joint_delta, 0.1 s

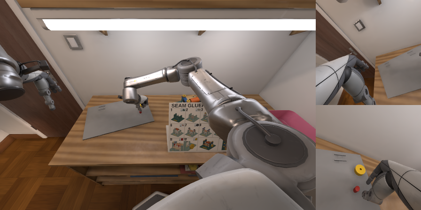R joints 77 44 -88 82 -126 86 -62, 675 -222 66, 0 0 -100, 55 -83 0, 10, tips 15 32 134, 17 70 135, 6 47 80, -11 44 71. L joints 74 57 -53 124 60 -95 77, 634 151 361, 0 0 -100, -100 0 0, 104, tips 9 10 133, 25 -112 135, 6 -113 135, -11 -113 131. Torso joints 752. Base. Head -30 44. Camera 127 -41 654, 62 -36 -70, -50 -86 0

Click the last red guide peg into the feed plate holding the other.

R491474498459492485493505t499497500i499503500m500500500r500500500 B500500500
